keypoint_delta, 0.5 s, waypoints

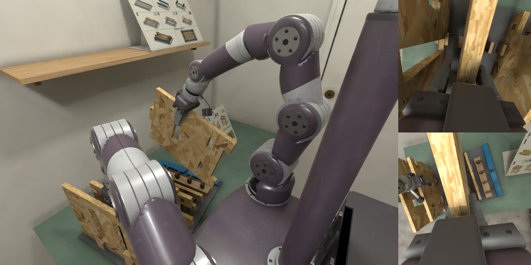R -74 360 681, -37 89 27, 60 0 80, 22. L -328 670 552, -15 99 8, 47 0 88, 55. Base. Camera 1678, 0 52 85, 100 0 0

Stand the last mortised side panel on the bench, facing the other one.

R500497499515501518488501483 L500500499474500452525500549 B500500500
